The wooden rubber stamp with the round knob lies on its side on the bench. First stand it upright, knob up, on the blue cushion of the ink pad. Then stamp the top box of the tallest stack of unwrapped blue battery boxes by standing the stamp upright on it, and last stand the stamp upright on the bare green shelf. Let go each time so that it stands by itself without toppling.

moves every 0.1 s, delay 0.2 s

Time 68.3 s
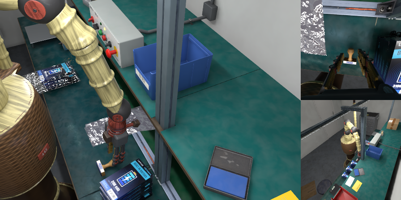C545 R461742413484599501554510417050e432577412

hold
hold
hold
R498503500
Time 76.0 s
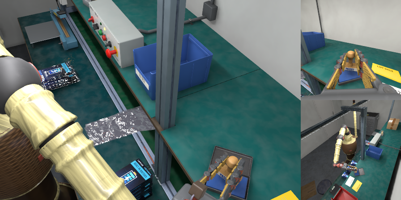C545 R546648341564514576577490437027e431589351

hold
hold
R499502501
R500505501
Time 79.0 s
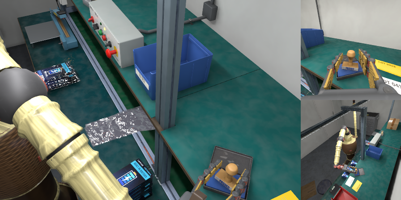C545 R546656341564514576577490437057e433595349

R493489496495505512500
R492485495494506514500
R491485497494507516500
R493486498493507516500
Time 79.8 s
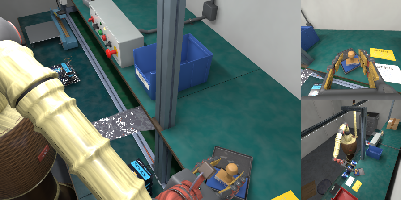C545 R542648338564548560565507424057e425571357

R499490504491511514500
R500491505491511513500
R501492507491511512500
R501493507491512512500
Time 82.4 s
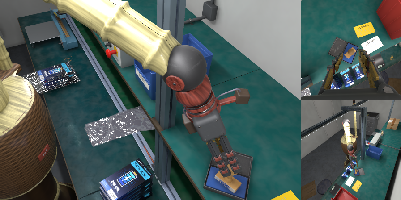C545 R543643345542590493507489401057e422542386

R506517496
R505515498
R503510499
R501505500
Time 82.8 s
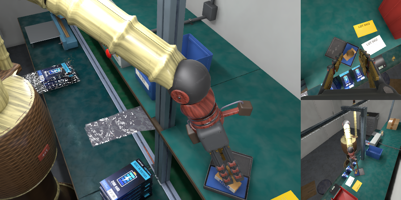C545 R545651343542591493507489401057e426546385

R500500499
hold
hold
hold
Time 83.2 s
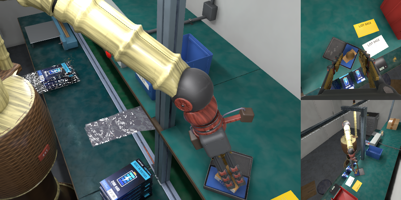C545 R547654343542590493507489401057e428548384

R498499500500500500460
R498498500500500500460
R498498500500500500460
hold
hold
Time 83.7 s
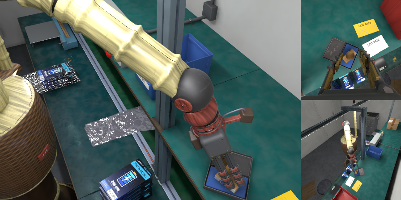C545 R547655343542590493507489401057e428548384

R499498500500500500460
R499498500500500500465
hold
hold
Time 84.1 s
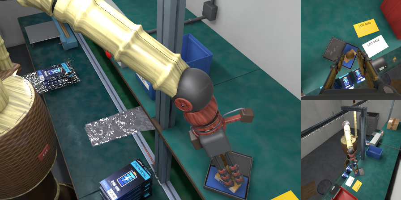C545 R547654343542590493507489401041e428548384

hold
hold
hold
R498497499
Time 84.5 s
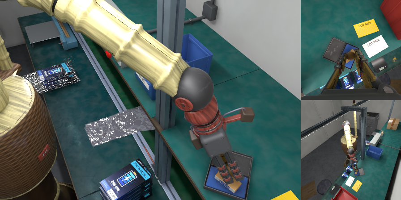C545 R547654343542591493507489401028e428548384

R498493499
R494487500
R487481502500501499500
R475479504501502500500
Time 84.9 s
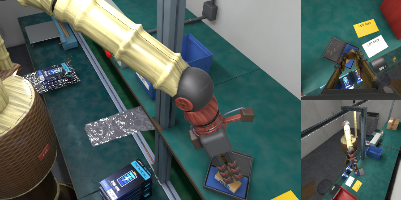C545 R547654343542591493507489401027e428548384

R462480506501503501500
R453485507500504501500
R448493509500504501500
R448503511501504501500
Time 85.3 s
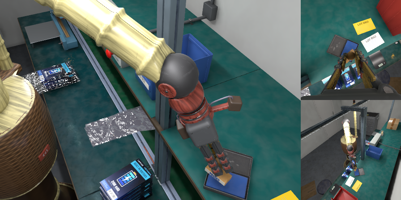C545 R537646344542590492504489401027e418540387

R449513512501505501500
R453522514500505501500
R458529517500504501500
R464535520
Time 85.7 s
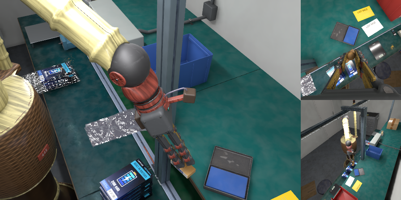C545 R515647349542590490498490401027e402532393

R468539522500502501500
R471541523
R474543524
R475543523
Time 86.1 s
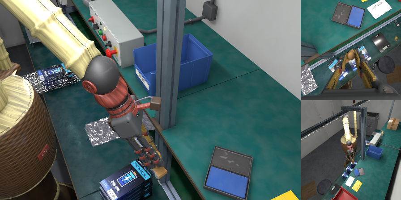C545 R499662358541590487493489401027e396533397

R475544523
R475544522500499500500
R475544523500498500500
R476542522501497500500
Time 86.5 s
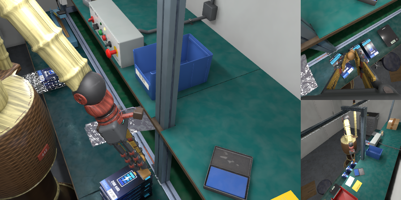C545 R488682368541590487493489401027e398537398

R477538520501497500500
R481529516501497499500
R487519511
R493511506
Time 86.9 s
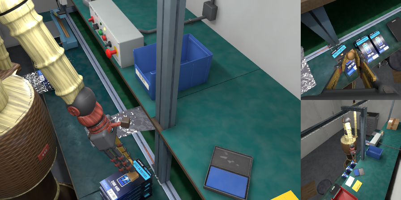C545 R478701378541591488496489401027e402546399

R496504502500499500500
R498499500e451530513
Re451529513
Re451529513
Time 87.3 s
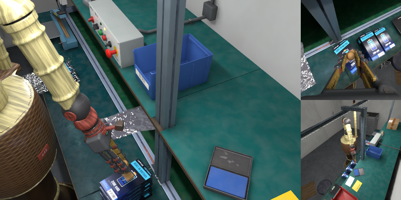C545 R475707381542590490499489401027e405549399

hold
hold
R499502500
R498506500499500500500
R498511500
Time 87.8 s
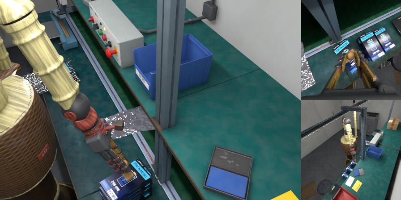C545 R475707381542590490499489401027e405549399

R498513500499500501500
R498512500499500501500
R500508499
R498506499
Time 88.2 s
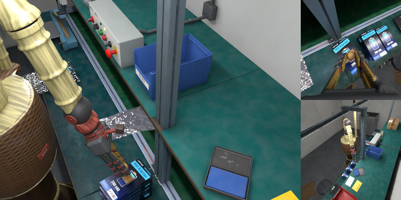C545 R474713381540591488499488401027e407553399

R498502499
hold
R498501499
hold
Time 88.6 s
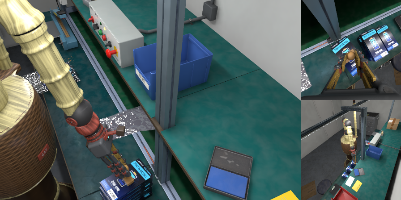C545 R475715381541590488499487401027e409555399

hold
R498501500500500500530
hold
hold
R498501499
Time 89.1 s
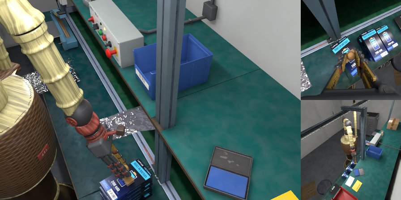C545 R475715381541590488499487401027e409555399

hold
hold
R498498500
hold
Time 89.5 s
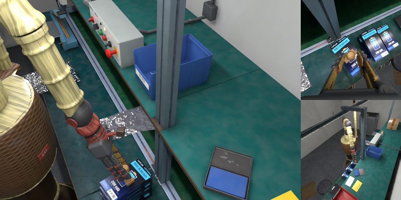C545 R475716381541590488499487401046e410555399

hold
hold
R497498499
R494497500500501500500
R488495500500501499500
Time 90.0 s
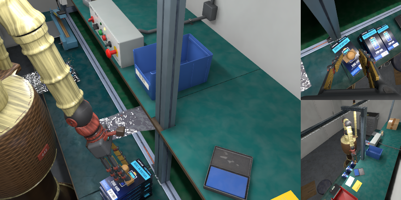C545 R474716381541590488499487401057e410555399

R481492499
R478488500499500497500
R481483501498500493500
R488482502499500492500
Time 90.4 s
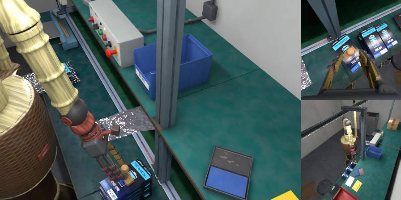C545 R470714381541590487498487401057e406553399

R498482503499500491500
R505486503499500491500
R507492502500499494500
R505496500500499497500
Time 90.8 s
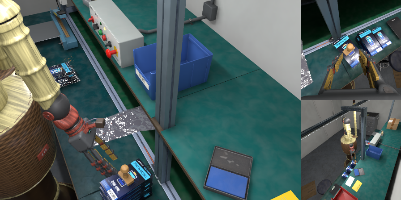C545 R465707382552584485496485401057e397549401

hold
hold
hold
R501502499
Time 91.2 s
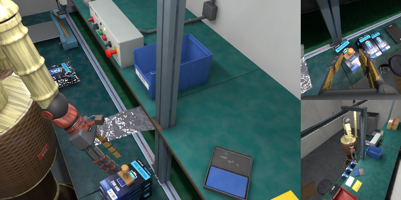C545 R468705383557581485496485401057e396550401

R505506499
R509511498e519510495
R512513496e525512493
R511514496e524513493
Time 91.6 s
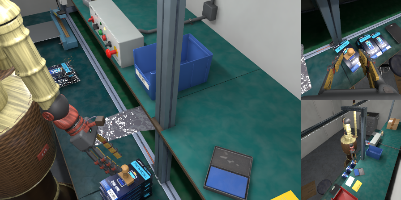C545 R469707383557581485496485401057e398551401

R508513497
R505508498
R503504498
hold
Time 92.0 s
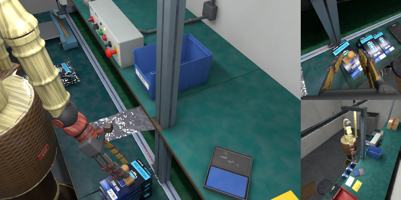C545 R474713381556581486497485401057e407556399

hold
hold
hold
hold
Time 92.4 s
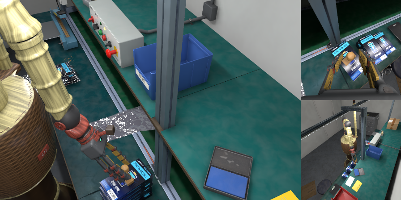C545 R475715381557581485496485401057e409558398

hold
R500498499
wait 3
R498499500500500500460
R498499500500500500460
R499498500500500499460
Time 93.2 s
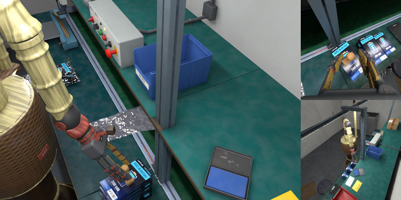C545 R475715381557581485496485401057e409558398

hold
hold
R499499499501500500460
R499499499501500500465
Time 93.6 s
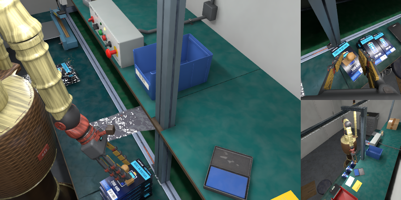C545 R475715381557581485496485401054e409558398

R499499499500500500500
hold
R498498500
hold
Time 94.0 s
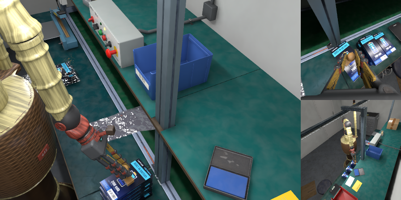C545 R475715381557581486496485401028e409558398

hold
hold
hold
hold
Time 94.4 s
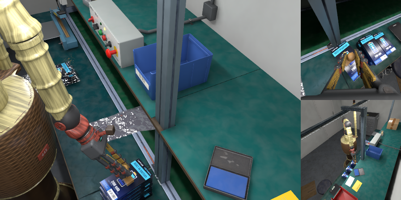C545 R475715381557581486496485401027e409558398

hold
R499497499
R499494499
R500489499
R502481497500501500500
R505472494
R510463490500502500500
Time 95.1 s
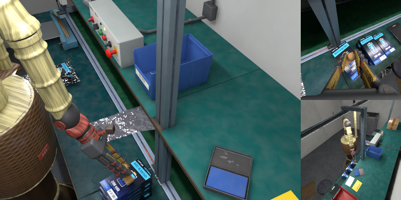C545 R476713381557581486496485401027e408556398

R514456487500503501500
R517452485500503501500
R519450483
R520450482500502500500
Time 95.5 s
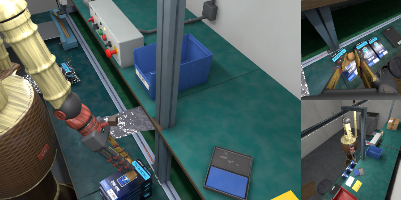C545 R480698377556581484493485401027e400546400

R519450481
R520450482
R521451482
R523453483500499500500
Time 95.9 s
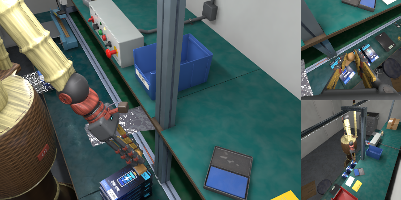C545 R489677370555581482491485402027e392536401

R527455484501497499500
R533459485501495499500e495504498
R540463486502494499500
R547460494503491499500
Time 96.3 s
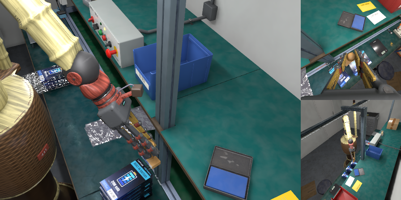C545 R499657364555581481491483402027e396521399

R552459496502491498500
R551483496501493499500
R555490497500493499500
R554493499500493499500
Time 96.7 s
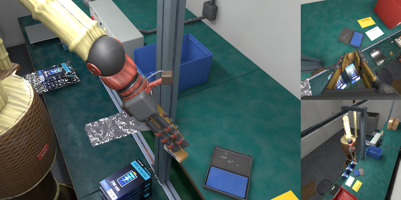C545 R517643359556582488500485401027e398526397

R552495500500492499500
R551497500500492498500
R551501500500493498500
R552506500500493499500
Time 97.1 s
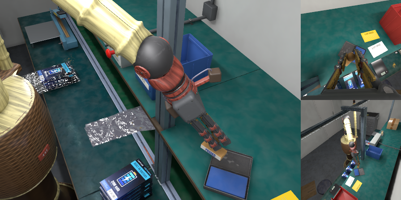C545 R542640358557582495512486402027e414533392

R552510500500492499500
R551514501500492498500
R548516501500493498500
R541516502500494498500
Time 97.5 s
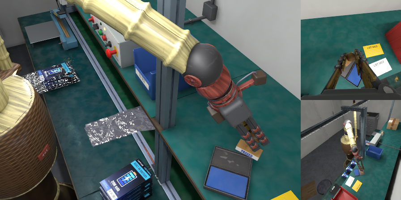C545 R566643358557582502523486404027e433545387

R532513502500495498500
R520510501499497498500
R510505501499498499500
R503501500
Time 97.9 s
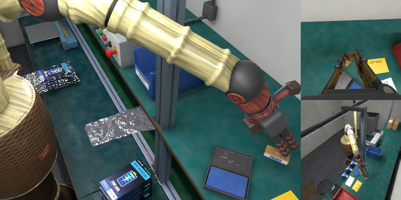C545 R585650359558581508532486406027e448560384

hold
hold
hold
hold
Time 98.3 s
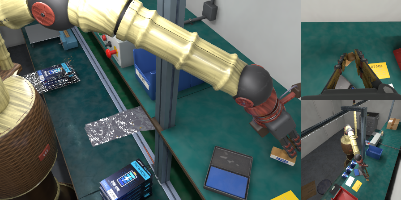C545 R588651359558581508534485407027e450564384

R498499500
R497499500
hold
R498498499
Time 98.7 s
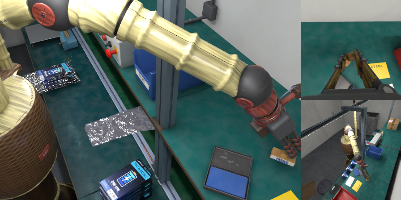C545 R588652359558581508534485407027e451564383

hold
hold
hold
hold
R498501499
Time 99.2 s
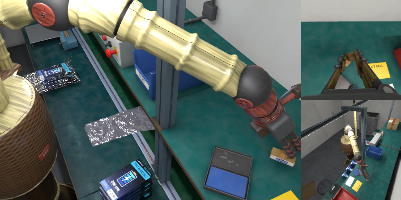C545 R588652359558581508534485407027e451564383

R498505499
R498510499
R498512499
R498510499
R498506500
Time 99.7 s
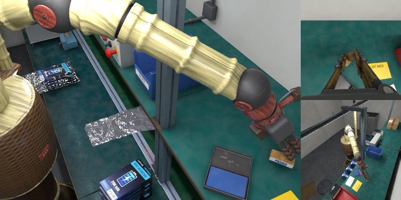C545 R588655359558581508534485407027e451565383

R498503500
R498503500
hold
hold
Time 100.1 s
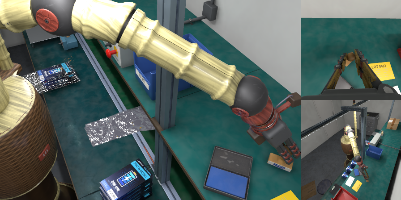C545 R588658359559581507534484407027e452567383

R498503499501500500540
R498503499501500500540
R498503500501500501540
R498503500500500501540
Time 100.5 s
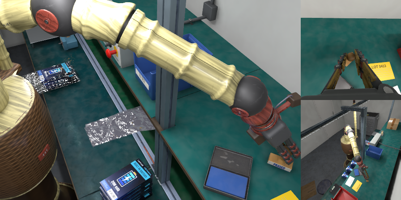C545 R588658359559581508533484407027e452567383

R498503500500500501540
R498499500501500500540
hold
hold
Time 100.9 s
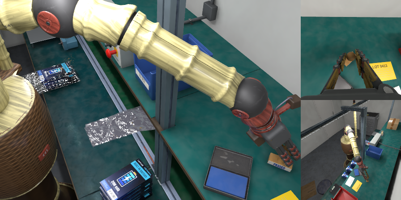C545 R589660359558581508533485407036e453568383

R497497499
hold
hold
hold
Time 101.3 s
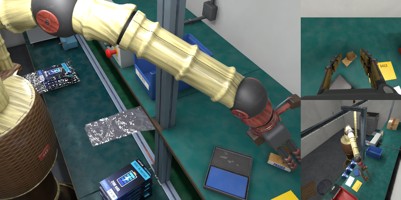C545 R588659359558581508533485407070e452567383

R497496500
R494492499
R489486498
R484479498
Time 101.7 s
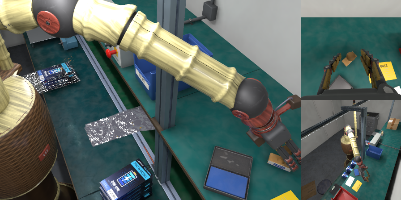C545 R588659359558581508533486407070e452567383

R479474498
R475471498
R470471500
R465474503
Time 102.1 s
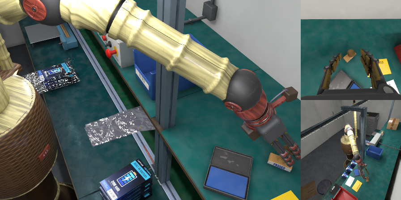C545 R583652358559581508533485407070e446559383

R463476505
R462478507
R468482506
R478489504
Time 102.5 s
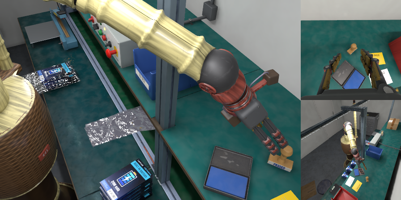C545 R569640360559580508533485407070e434546386

R488495502
hold
hold
hold
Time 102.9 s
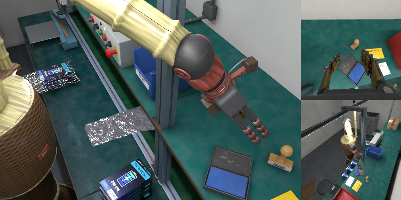C545 R559635362559581508533485407070e426539389

R497496500
hold
hold
R497497500
